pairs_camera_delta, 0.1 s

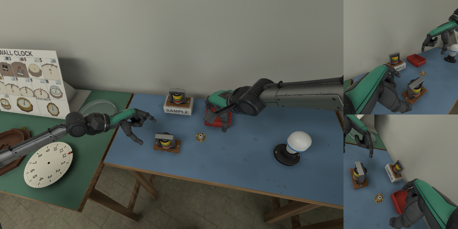R 145 12 582, 11 59 80, -40 -71 58, 53, tips 15 0 124, 15 93 125, 6 44 74, -10 40 66, -21 39 59. L -89 56 629, 66 59 47, -45 81 -38, 52, tips 15 -1 125, 15 -93 126, 6 -44 74, -10 -41 65, -21 -39 59. Base. Camera 617, -10 -60 -79

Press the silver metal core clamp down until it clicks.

R: position x=+0 y=+0 z=+0 rotation rx=+0.0 ry=+0.1 rz=-0.1 grip=-1 thumb thumb_x=+0 thumb_y=+1 thumb_z=+0 index index_x=+0 index_y=-1 index_z=+0 middle middle_x=+0 middle_y=+0 middle_z=+0 ring ring_x=+0 ring_y=+0 ring_z=+0 little little_x=+0 little_y=+0 little_z=+0 | L: position x=+9 y=-3 z=-9 rotation rx=+9.4 ry=+7.2 rz=+11.3 grip=+2 thumb thumb_x=+0 thumb_y=+1 thumb_z=+0 index index_x=+0 index_y=-1 index_z=+0 middle middle_x=+0 middle_y=+0 middle_z=+0 ring ring_x=+0 ring_y=+1 ring_z=+1 little little_x=+0 little_y=+0 little_z=+0 | base forward=+0 left=+0 turn_left=+0.0
